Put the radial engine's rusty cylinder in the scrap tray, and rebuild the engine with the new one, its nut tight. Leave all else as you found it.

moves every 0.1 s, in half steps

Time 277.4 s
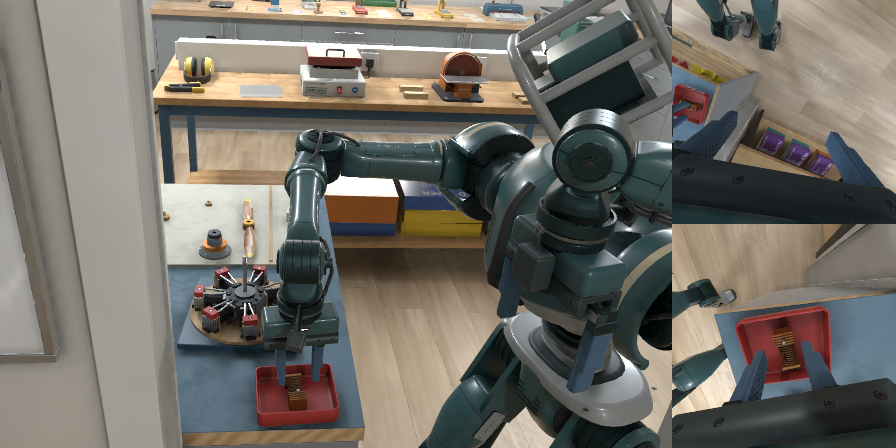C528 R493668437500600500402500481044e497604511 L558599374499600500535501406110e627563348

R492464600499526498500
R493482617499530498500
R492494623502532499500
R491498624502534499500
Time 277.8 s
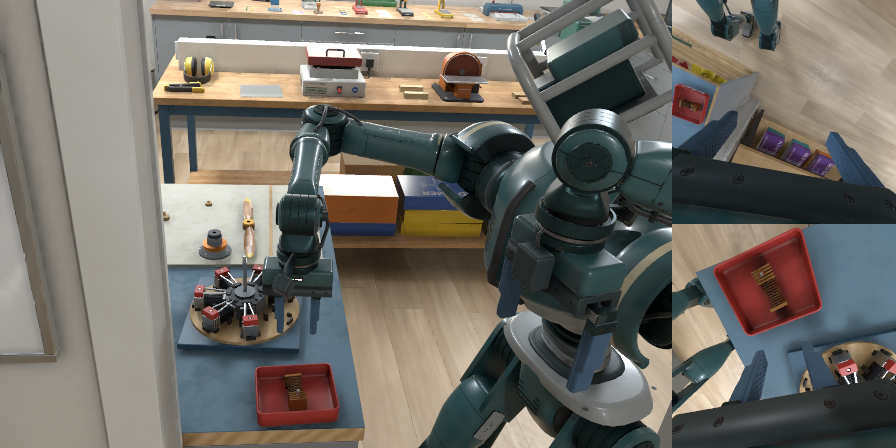C528 R491662461500600500400500503044e500601535 L558599375499600500535500406110e627562348

R491500626502538499500
R491500626502540499500
R493500625502540499500e563500607
R492498623500542500500
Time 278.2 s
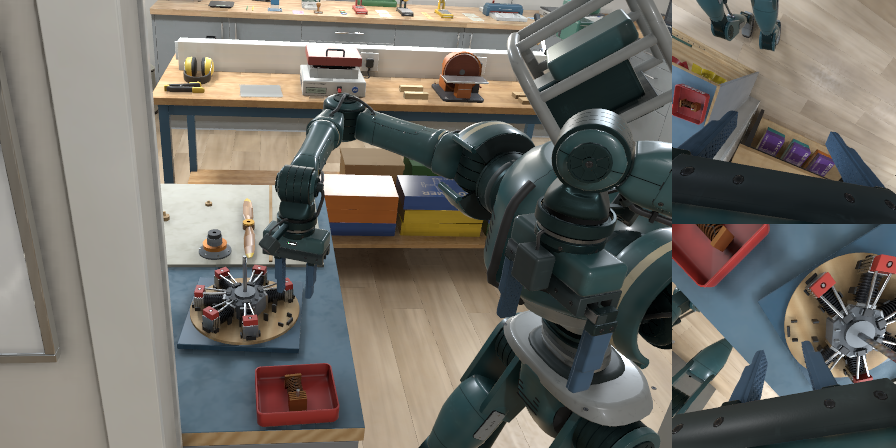C528 R489662489500600500405500532044e511602560 L558599375499600500535501406110e627563348

R491498624500542500500
R491498624502542499500
R491498624502544499500
R491498624502544499500
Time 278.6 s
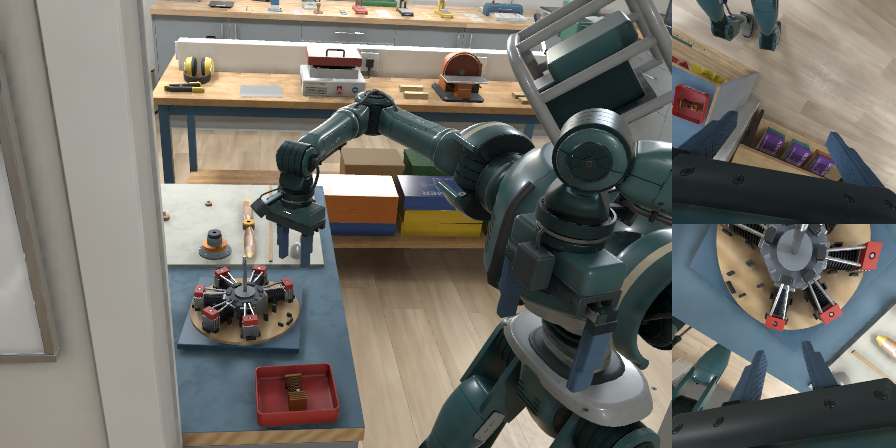C528 R487662516500600499420500560044e528605579 L558599375499600500535501406110e627563348

R491498624502544499500
R491500624502542499500
R491500624502542499500
R491498624502540499500
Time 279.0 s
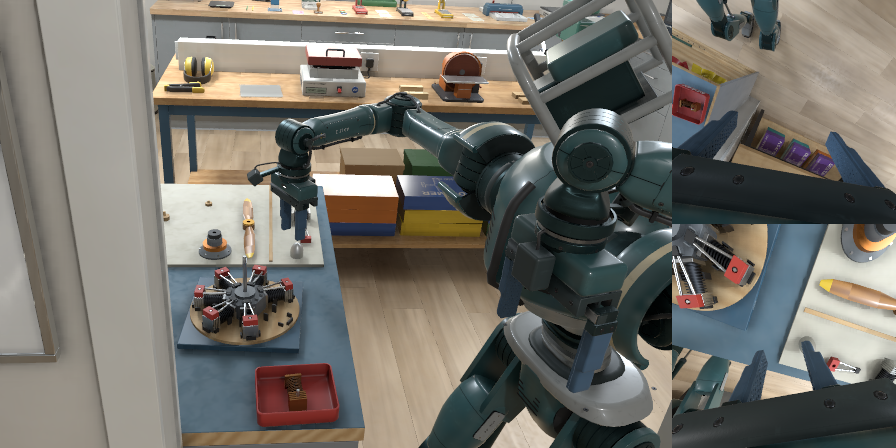C528 R485662543500600500444501583044e544609588 L558599375499600500535501406110e627563348

R491498624502538499500
R489498624501538502500
R489500624501536502500
R491502624502534499500
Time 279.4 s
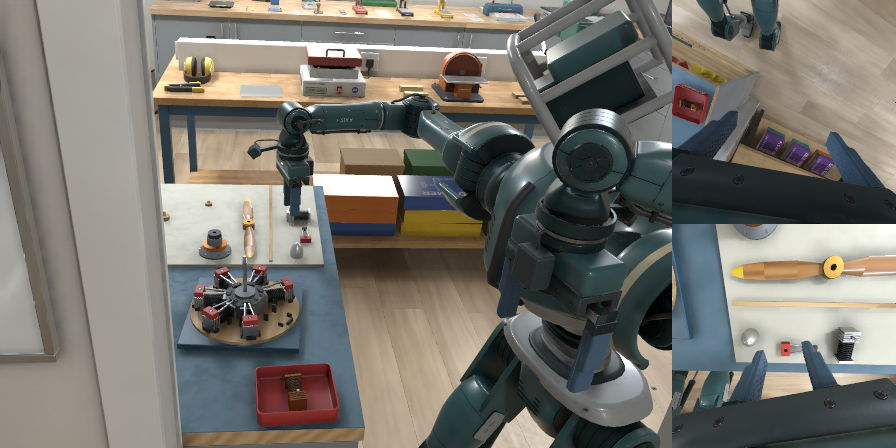C528 R483661570500600499470501595044e554610592 L558599375499600500535501406110e627563348

R491508619502530499500
R492518609502526501500e504506501 Le499500498
R493528577502518501500
R496534543502512501500
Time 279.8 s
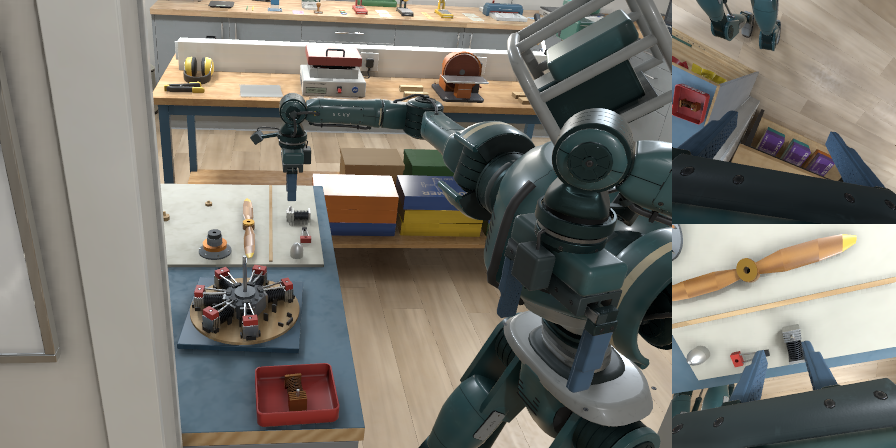C528 R481665592500600499489501599044e556611592 L558599375499600500535500406110e627563348

R499524517
hold
R498500499500500500500
hold
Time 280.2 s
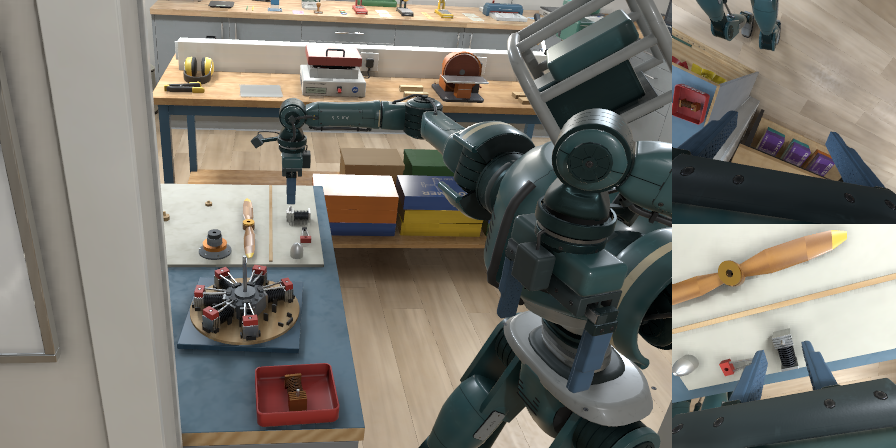C528 R481668595500600500492500600044e555611592 L558599375499600500535500406110e627563348

hold
hold
hold
R502524499
R501548498500498500500
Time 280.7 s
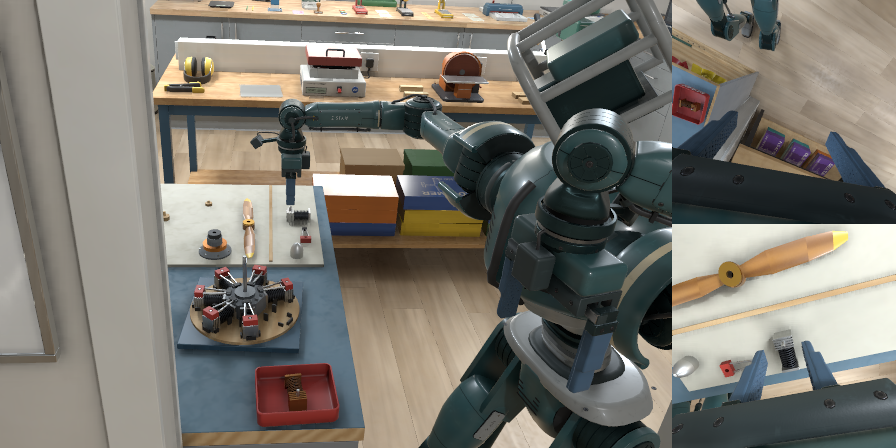C528 R481670594500600500492500600044e555611592 L558599375499600500535501406110e627563348

R501554498
R500546500
R500528500
hold
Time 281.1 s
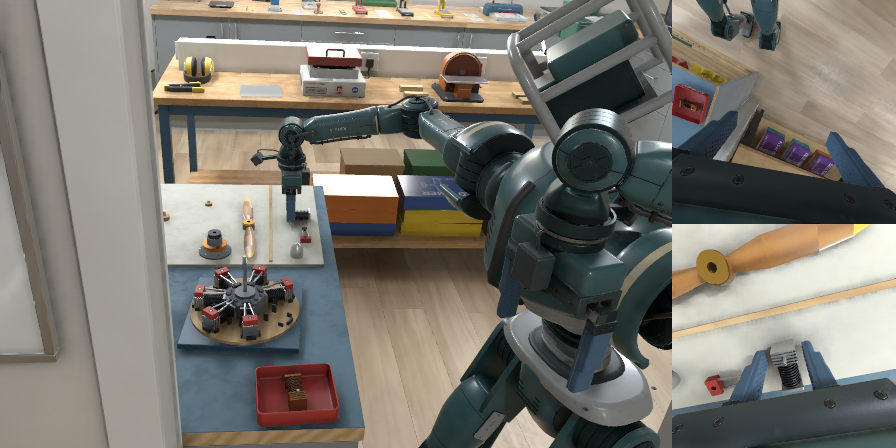C528 R481679594500600500491500600044e554611592 L558599375499600500535500406110e627563348

hold
R501500502500500500460
R501500502500498500460
R500500500500498500461
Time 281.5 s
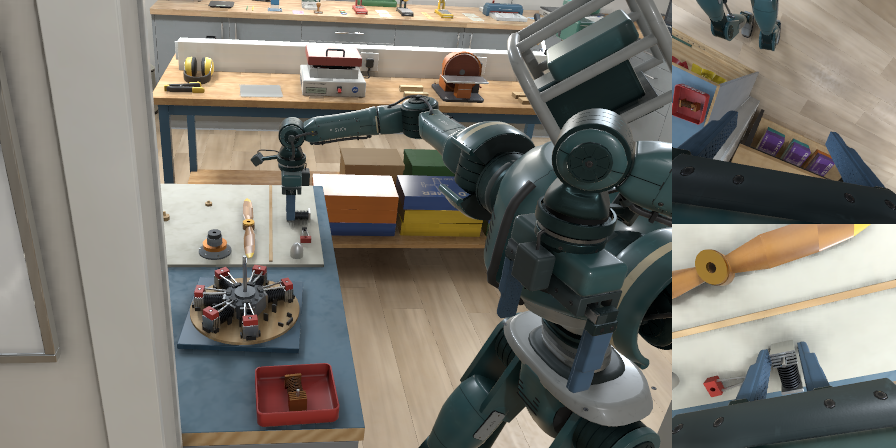C528 R481680594500600500490500600030e554611592 L558599375499600500535500406110e627563348

R500500500500500500500
hold
hold
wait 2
R500474500
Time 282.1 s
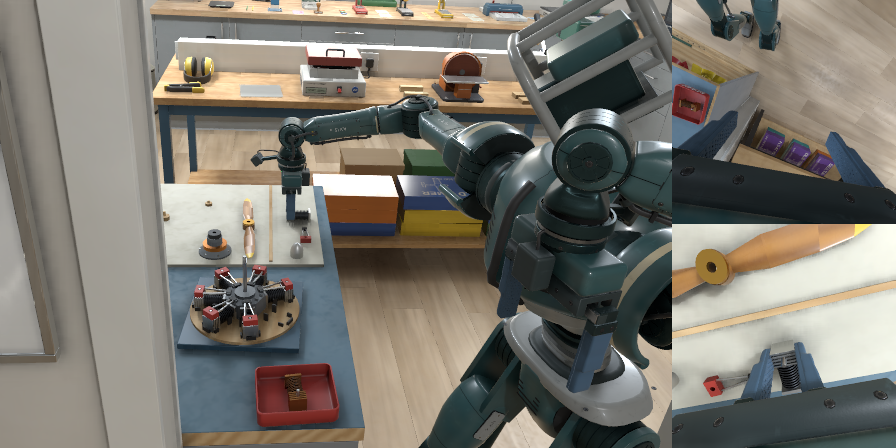C528 R481680594500600500490500600027e554611592 L558599375499600500535500406110e627563348

R500448494500496500500
R501436468500480500500
R501440439500462500500
R501456412500446500500
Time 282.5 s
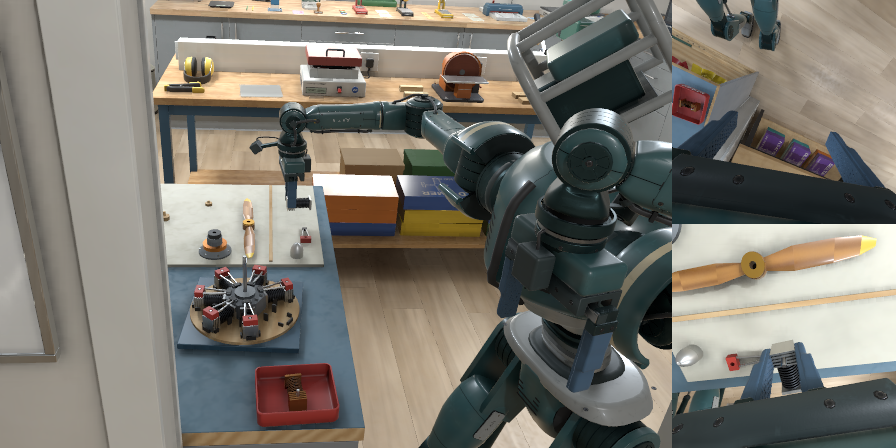C528 R481667588500600500476499597027e556610592 L558599375499600500535500406110e627563348

R504472393499436498500
R505484384499428498500
R503488384498422499500
R503490384498418499500
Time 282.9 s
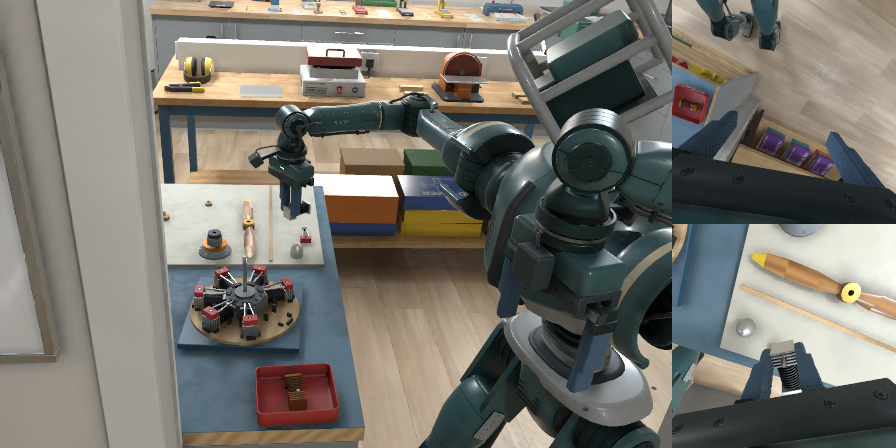C528 R482663564500600501430499571027e552609591 L558599375499600500535500406110e627563348

R503490384498414499500
R505488384498412501500
R505488384498412501500e441488476
R503490384499412498500e434482467 Le502496499
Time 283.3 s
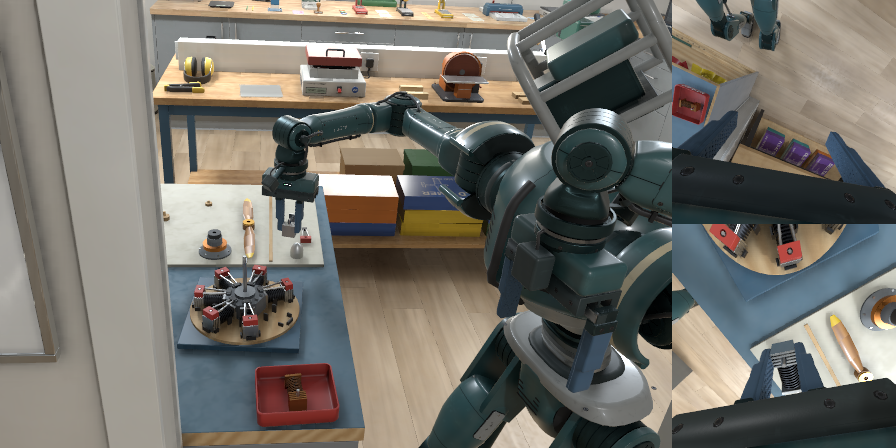C528 R483660538500600500401499513027e541608587 L558599375499600500535500406110e627562348

R503490384499412498500e430478460
R502488387498414501500
R504488386498418501500
R503492384500422500500
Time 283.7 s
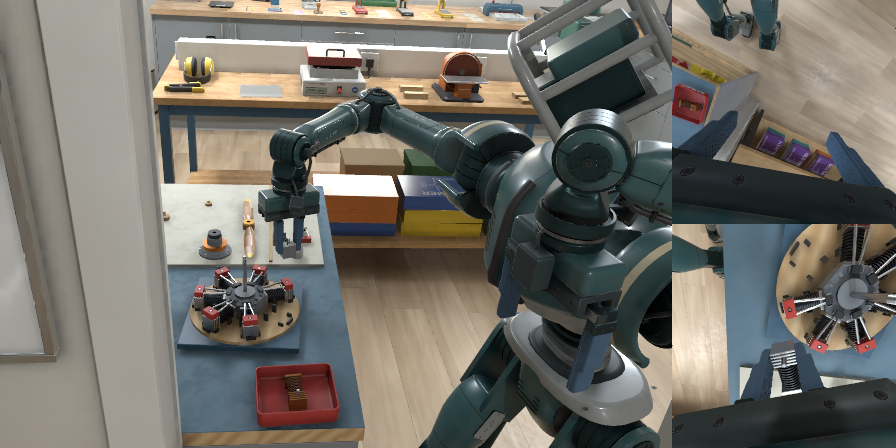C528 R484658513500600500414500450027e525603576 L558599375499600500535500406110e627562348

R504496386500426500500
R504508393498436499500e437484429
R505520403498446499500
R502532435498462501500
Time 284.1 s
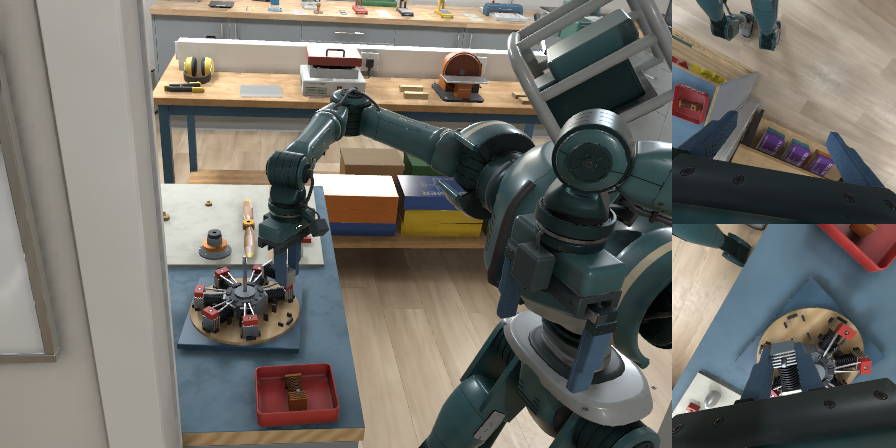C528 R485659490500600500448501414027e511600560 L558599375499600500535500406110e627562348

R502538470498478501500
R500524492498490501500
R500508500
hold
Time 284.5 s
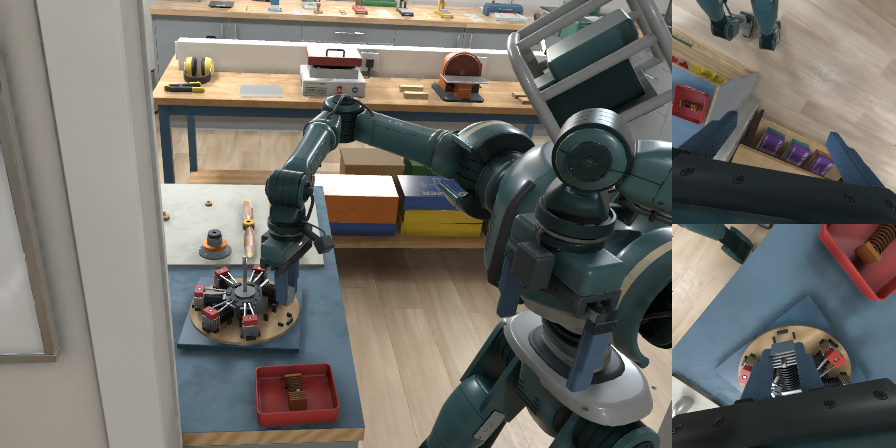C528 R485665486500600500458500409027e508602557 L558599375499600500535500406110e627562348

hold
R500510500
R501522502
R501526502
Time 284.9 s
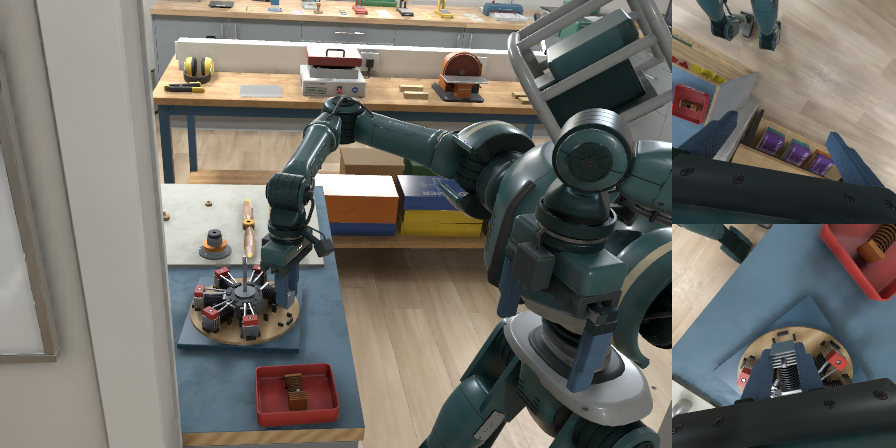C528 R486667486500600500458500409027e508603557 L558599375499600500535500406110e627562348

R500526500
R500522500
R500520500
hold
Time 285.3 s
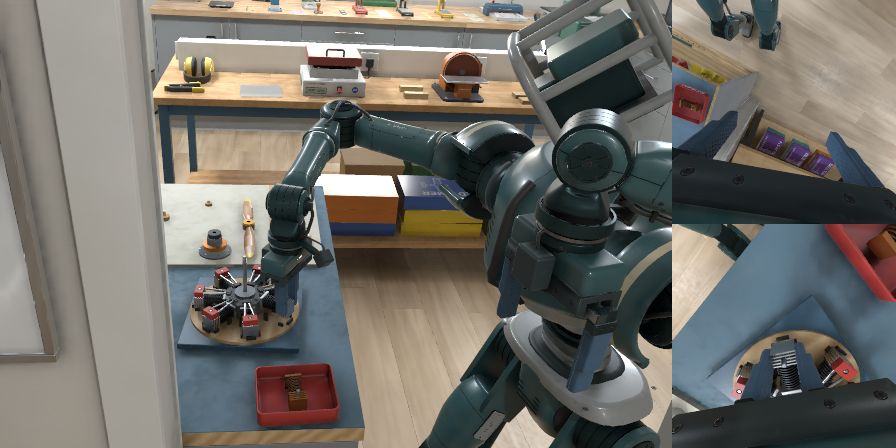C528 R485672486500600500458500409027e508605556 L558599375499600500535500406110e627562348

hold
hold
R498500501
R493500504
R489500505
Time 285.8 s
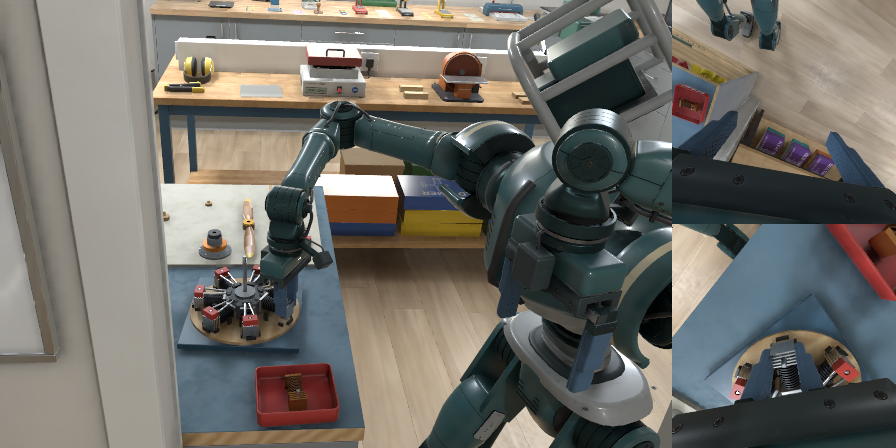C528 R485673486500600500458500409027e508606556 L558599375499600500535500406110e627562348

R491500505
R500500500
hold
hold
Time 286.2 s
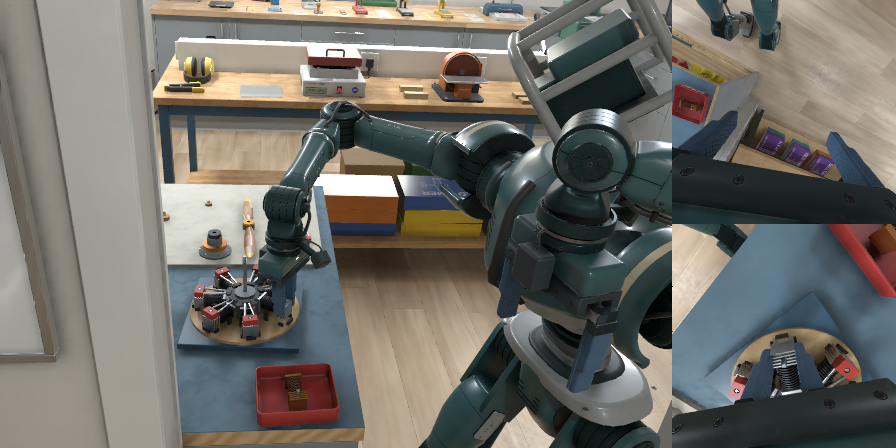C528 R484673486500600500458500409027e508606556 L558599375499600500535500406110e627562348

hold
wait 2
R500508500
R500516500
R500518500
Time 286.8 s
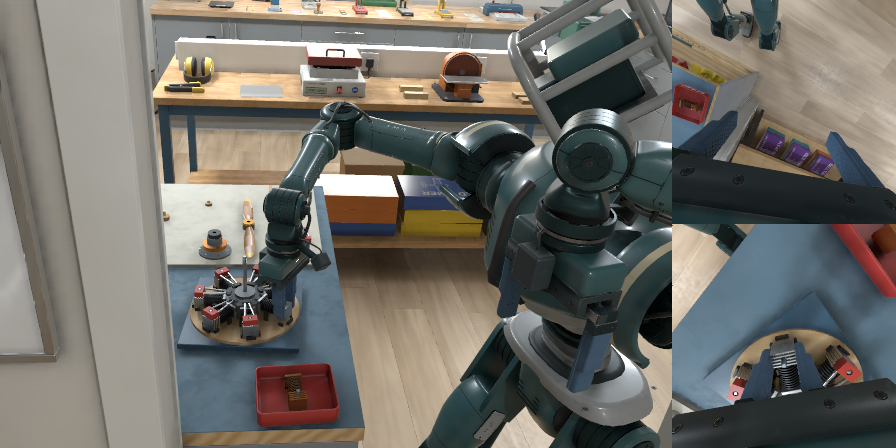C528 R484674486500600500458500409027e508606556 L558599375499600500535500406110e627562348

R500514500
R500508500
hold
hold
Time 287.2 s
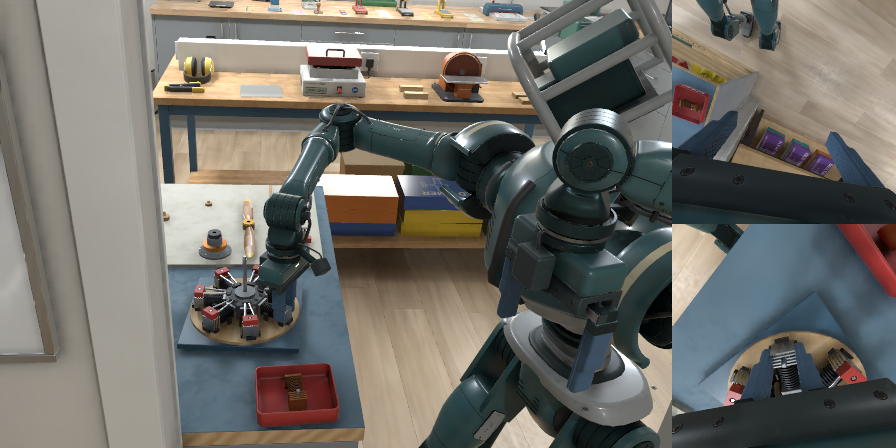C528 R484676486500600500458500409027e508607556 L558599375499600500535500406110e627562348

R500502500500500500514
R500502500500500500510
hold
hold
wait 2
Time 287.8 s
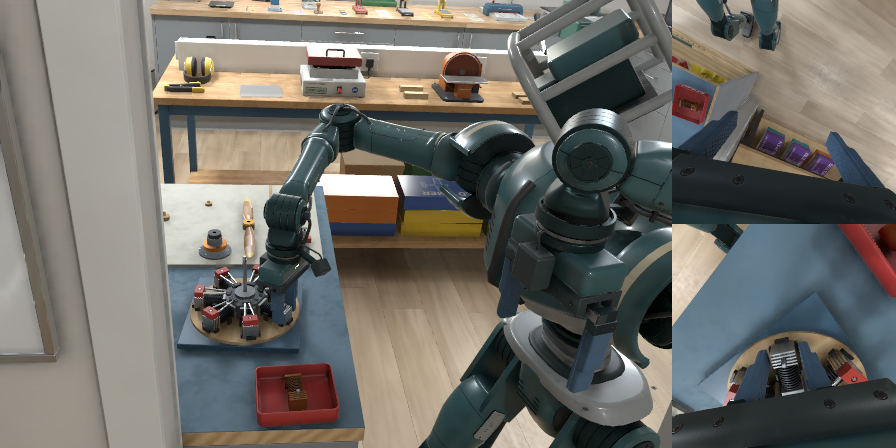C528 R484676486500600500458500409037e508607556 L558599375499600500535500406110e627562348

R500482500
R500462500
R500450500
R500448506500502500505
